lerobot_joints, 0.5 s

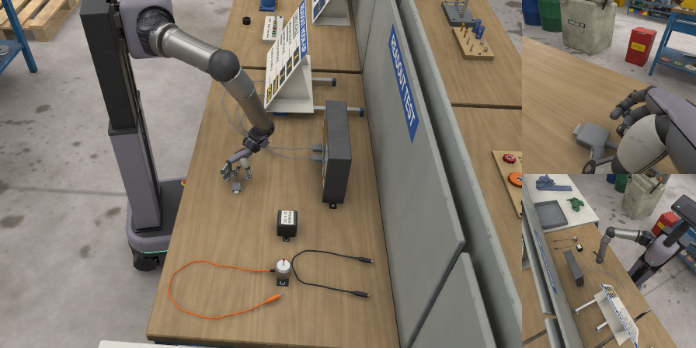R joints 99 49 17 90 99 76 52, 276 -445 26, -7 -64 -77, -99 11 0, 24, tips 13 14 91, 13 64 92, 5 36 62, -8 34 55. Torso joints 844. Base. Camera 189 -1521 1135, 11 70 -71, 99 -15 0
{"j1.pos": 98.6, "j2.pos": 49.0, "j3.pos": 16.6, "j4.pos": 89.9, "j5.pos": 98.7, "j6.pos": 75.7, "j7.pos": 51.7, "grip.pos": 30, "thumb_x.pos": 12.9, "thumb_y.pos": 13.9, "thumb_z.pos": 90.8, "index_x.pos": 13.3, "index_y.pos": 64.4, "index_z.pos": 91.7, "middle_x.pos": 5.0, "middle_y.pos": 36.3, "middle_z.pos": 62.0, "ring_x.pos": -8.2, "ring_y.pos": 33.9, "ring_z.pos": 55.4, "t1.pos": 844.3, "forward.pos": 0.0, "left.pos": 0.0, "turn_left.pos": 0.0}

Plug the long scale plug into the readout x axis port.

{"j1.pos": 93.2, "j2.pos": 47.5, "j3.pos": 18.2, "j4.pos": 85.3, "j5.pos": 99.5, "j6.pos": 73.4, "j7.pos": 50.6, "grip.pos": 30, "thumb_x.pos": 12.5, "thumb_y.pos": 13.9, "thumb_z.pos": 90.7, "index_x.pos": 13.2, "index_y.pos": 64.2, "index_z.pos": 91.7, "middle_x.pos": 5.0, "middle_y.pos": 36.4, "middle_z.pos": 61.9, "ring_x.pos": -8.2, "ring_y.pos": 33.9, "ring_z.pos": 54.8, "t1.pos": 844.3, "forward.pos": 0.0, "left.pos": 0.0, "turn_left.pos": 0.0}
